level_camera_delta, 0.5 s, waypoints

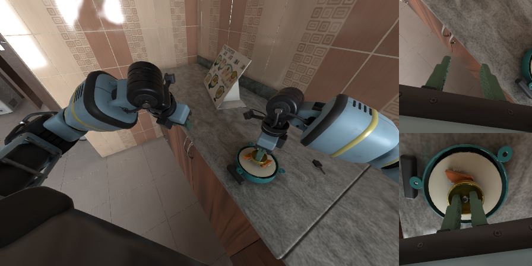R 216 384 296, 0 100 0, 57 0 82, 15. L -62 294 360, 23 86 47, 91 -1 -42, 49. Base. Head 17 43. Camera 447, 0 68 73, 100 0 0

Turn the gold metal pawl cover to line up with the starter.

R500500500500377501500 L500500500 B500500500 E501500
